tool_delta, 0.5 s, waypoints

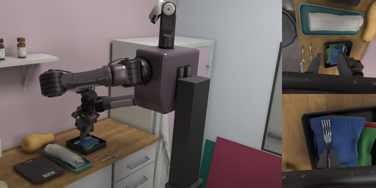R -304 785 1697, -14 98 11, 79 18 -59, 5. L -258 634 1501, -16 92 35, -74 -35 58, 40. Base. Camera 1708, 2 27 96, 100 -6 0

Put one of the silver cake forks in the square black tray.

R500501503500500500499 L500500500 B500500500
